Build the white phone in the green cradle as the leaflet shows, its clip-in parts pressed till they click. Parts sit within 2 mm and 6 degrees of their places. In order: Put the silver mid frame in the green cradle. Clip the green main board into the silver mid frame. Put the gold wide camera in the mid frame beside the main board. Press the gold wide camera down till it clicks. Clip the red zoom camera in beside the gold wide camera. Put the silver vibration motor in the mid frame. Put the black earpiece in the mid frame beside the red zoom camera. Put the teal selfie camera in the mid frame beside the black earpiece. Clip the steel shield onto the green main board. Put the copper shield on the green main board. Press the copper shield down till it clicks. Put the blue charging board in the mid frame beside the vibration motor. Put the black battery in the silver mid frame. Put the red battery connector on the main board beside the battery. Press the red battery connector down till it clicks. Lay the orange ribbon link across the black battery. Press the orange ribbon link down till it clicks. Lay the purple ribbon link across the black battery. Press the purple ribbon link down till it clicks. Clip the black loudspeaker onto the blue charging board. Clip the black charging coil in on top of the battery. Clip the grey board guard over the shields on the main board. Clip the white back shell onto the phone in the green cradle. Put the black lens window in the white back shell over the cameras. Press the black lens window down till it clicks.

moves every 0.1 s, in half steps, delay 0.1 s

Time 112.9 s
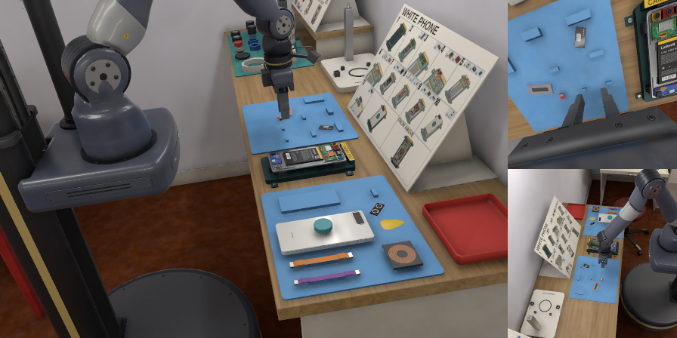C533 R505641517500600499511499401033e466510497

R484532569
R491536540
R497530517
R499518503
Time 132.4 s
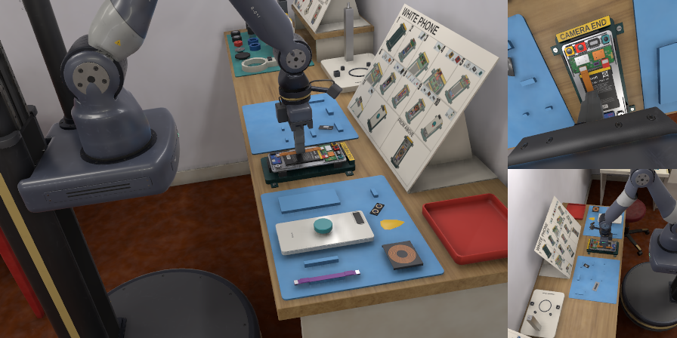C533 R512648481500600500511500401000e476512476

hold
hold
R497490499
R498478497
R502470479
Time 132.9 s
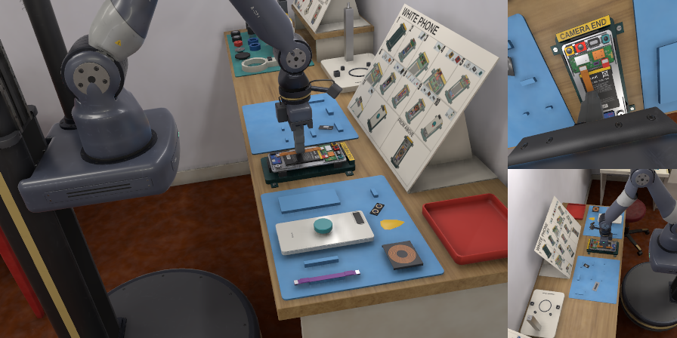C533 R512647481500600500511500401000e475512476

R505472455502500499531
R508480424
R512488397
R513494382
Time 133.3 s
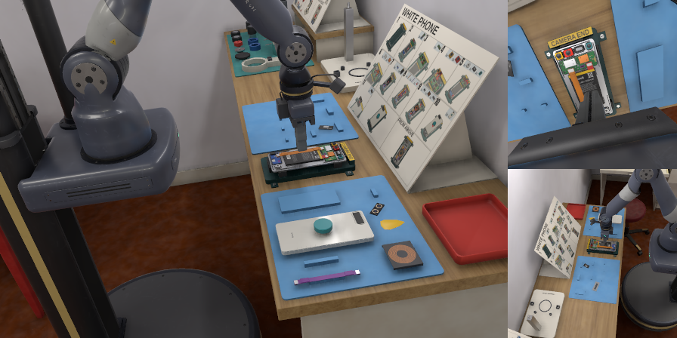C533 R513641471500600501511501401007e472508469

R512498373
R515500371497500499500
R515500371
R516500368
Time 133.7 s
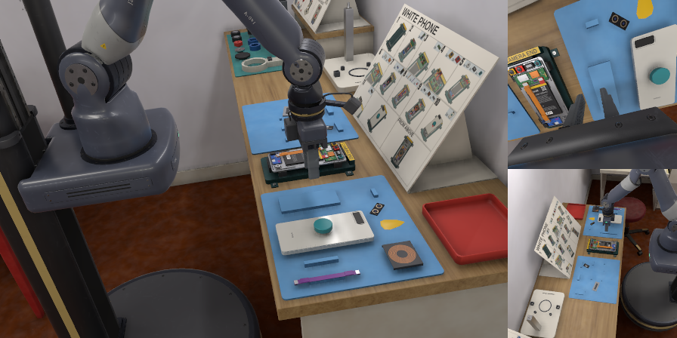C533 R516641445500600501511501401031e472510454

R514498369
R514500372
R515500371
R516502375
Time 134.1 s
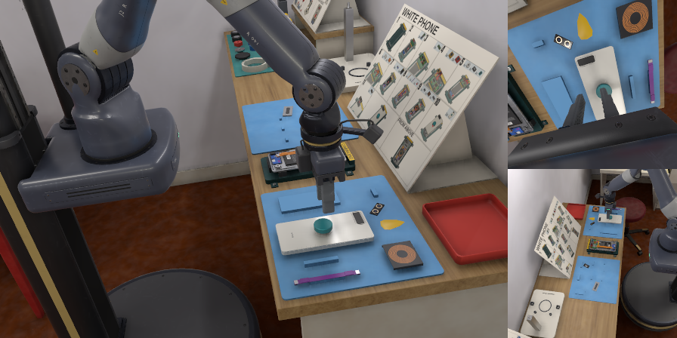C533 R519641420500600501511501401031e473515439

R513508384
R510522408
R507532432
R504532463
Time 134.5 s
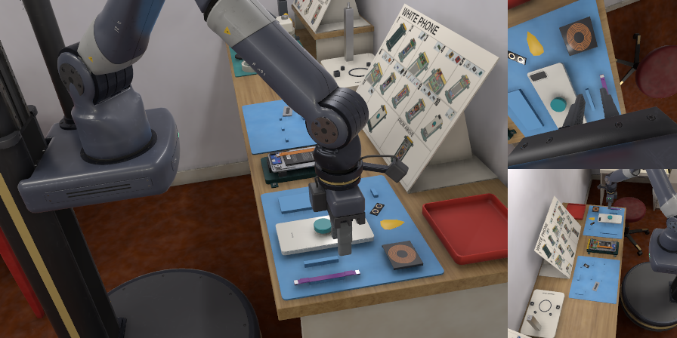C533 R522642394500600501511501401031e474523426

R502526489
R500516500
R498508501
hold
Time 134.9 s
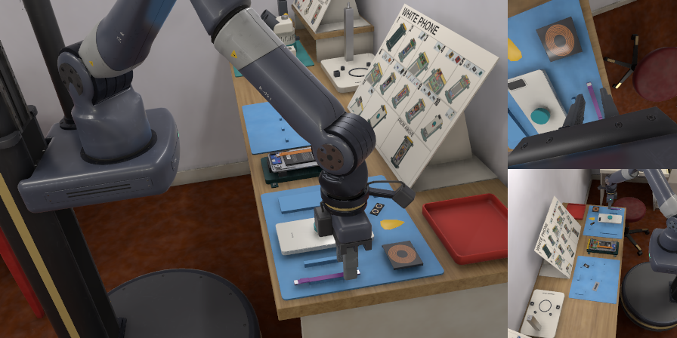C533 R523649387500600501511501401031e476529422

hold
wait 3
R499498503
hold
hold
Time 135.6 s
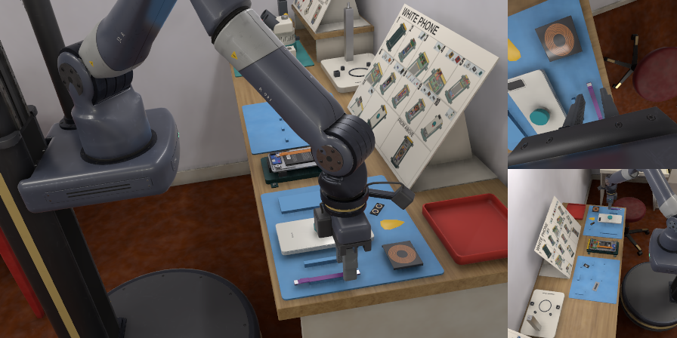C533 R523650387500600500511500401031e476529422

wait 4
R496506501500500500484
R496512501
R497510499
R499506498
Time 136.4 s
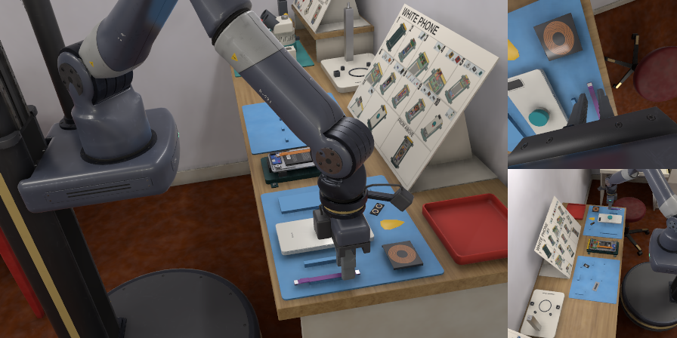C533 R522651387500600501511501401017e477529422

R498506501
R498506501
hold
hold
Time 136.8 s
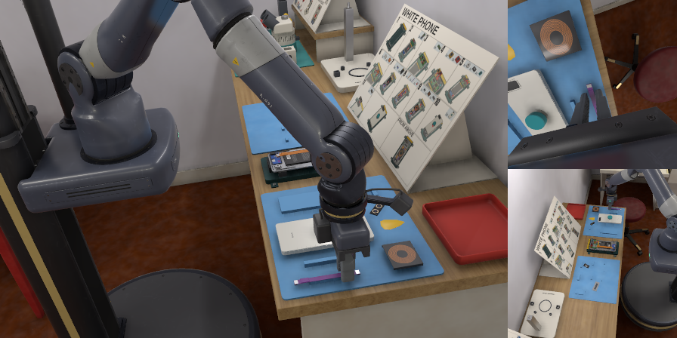C533 R522652387500600500511500401015e477530421

R498498501498500501494
hold
hold
R498498501502500499497
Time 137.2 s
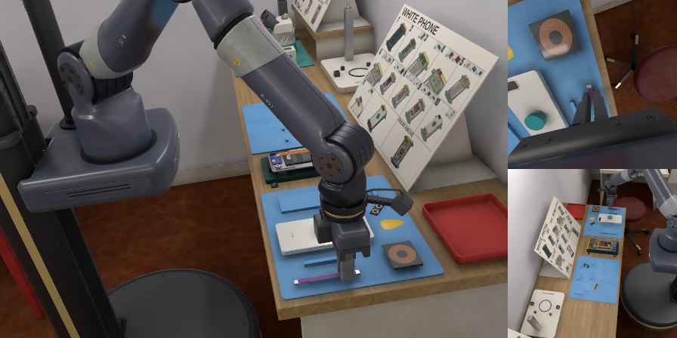C533 R522653387500600500511500401009e477531421

hold
hold
hold
hold
R498488501
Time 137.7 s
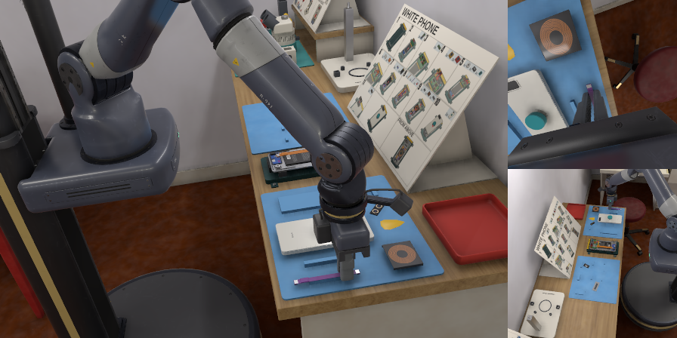C533 R522653387500600501511501401008e477530421

R499476503
R500462510
R499452523
R497456556
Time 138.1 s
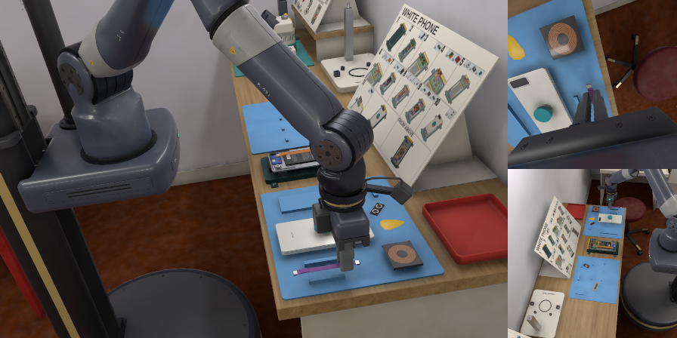C533 R522647389500600500511500401008e476527423

R496468590
R496482614
R495492627
R495498627
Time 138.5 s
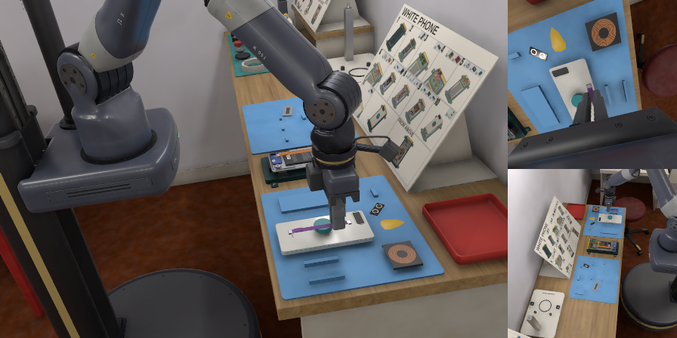C533 R522641409500600500511500401008e474518434

R496500624
R496500624
R495498627
R495498627
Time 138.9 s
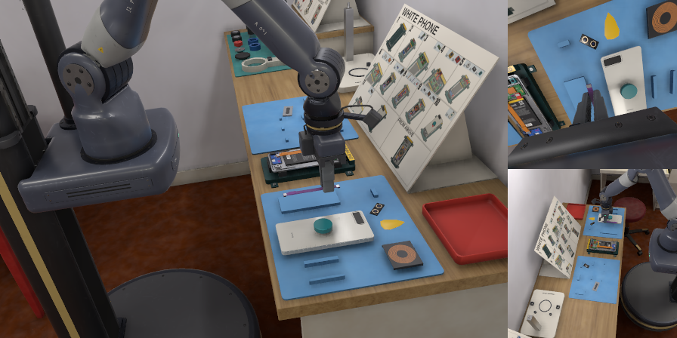C533 R521641436500600500511500401008e475513448

R496500624
R497502619
R496504610
R498508592
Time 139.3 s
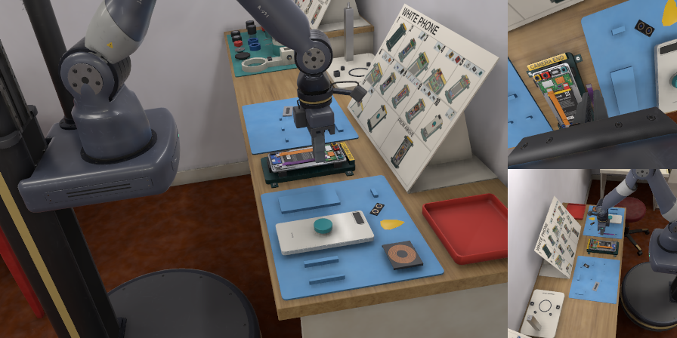C533 R521641463500600499511499401008e475511464

R497516570
R500520542
R500520517
R501512504
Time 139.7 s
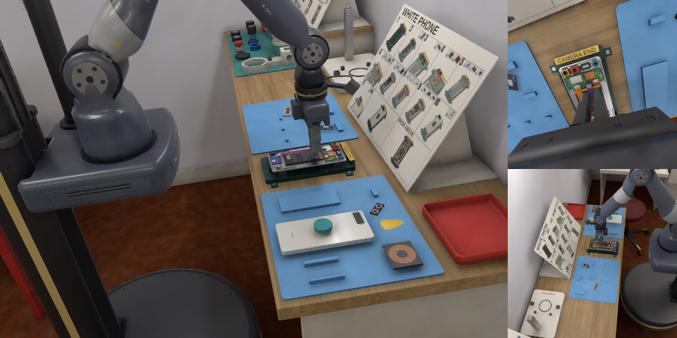C533 R520645476500600499511499401008e477513472

R498506501
hold
R499500498
hold
hold
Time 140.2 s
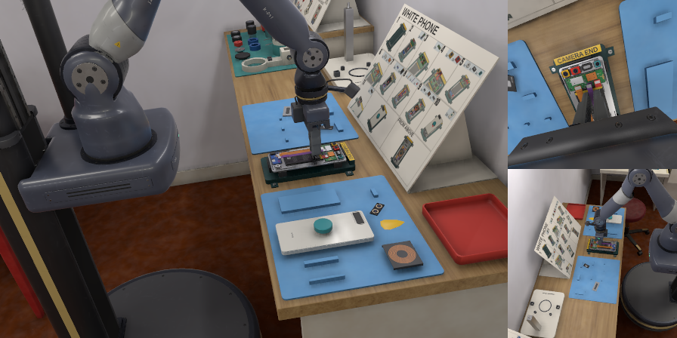C533 R520646476500600500511500401008e478514473

hold
hold
R499498498
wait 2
R499502498
R499504498
R499506498
R499504498
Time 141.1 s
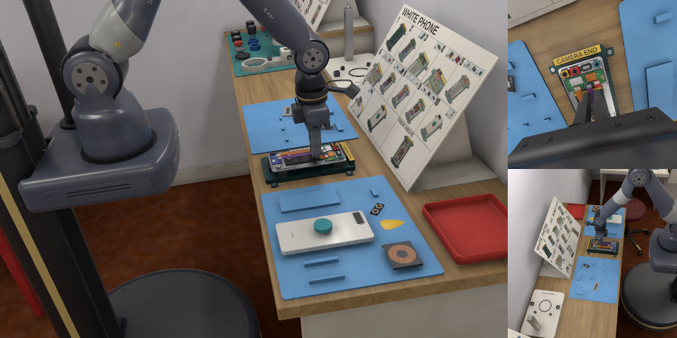C533 R520647476500600500511500401008e479514473

R499502498
hold
hold
hold
R497500499500500500505
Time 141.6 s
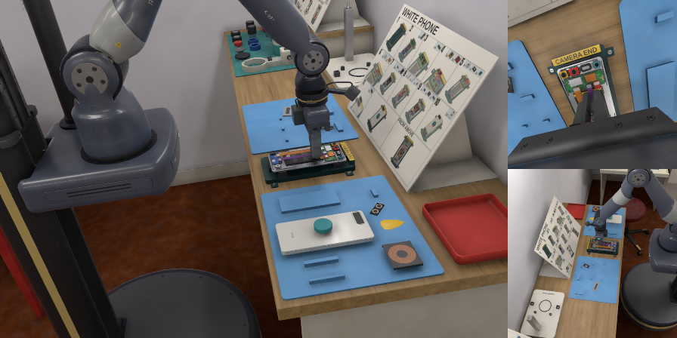C533 R520648476500600500511500401008e479515473

hold
R494496499
R489490498
R473490497
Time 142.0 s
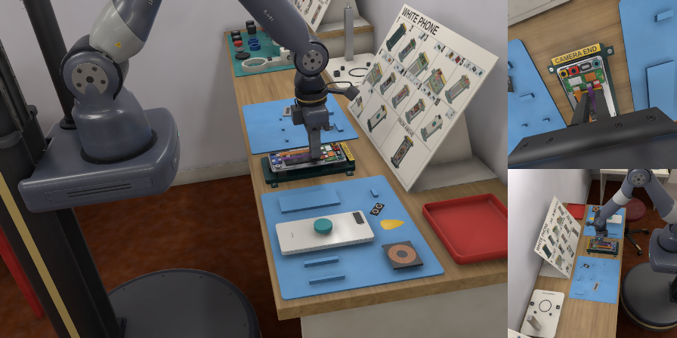C533 R520647476500600500511500401013e479514473

R457494493
R461498496
R479498498500500500503
hold
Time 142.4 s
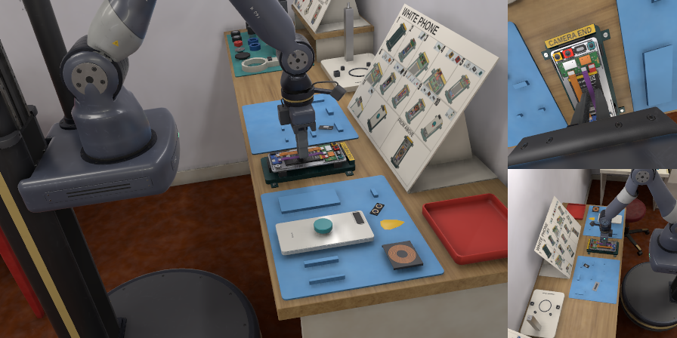C533 R513646475500600500511500401013e475511472

R499500498500500500494
R499500498500500500484
hold
hold
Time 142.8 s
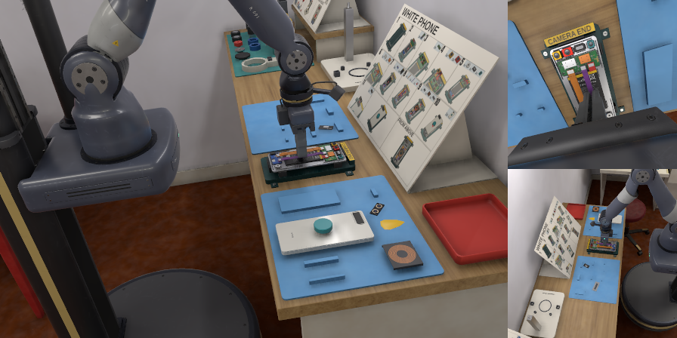C533 R512646475500600500511500401000e475511472

hold
R500502500
R500504500
R499508498
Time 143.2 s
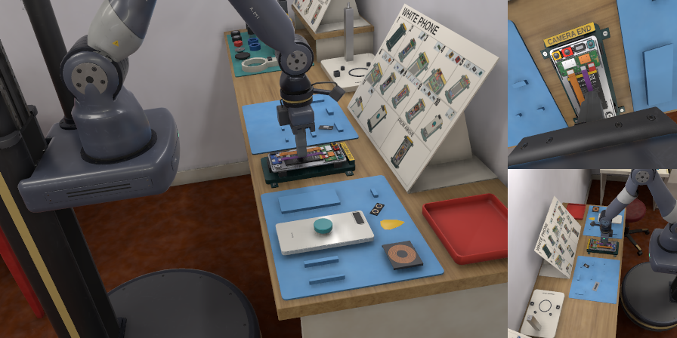C533 R513647475500600500511500401000e475511472

R497510499
R497510499
R497514499
hold
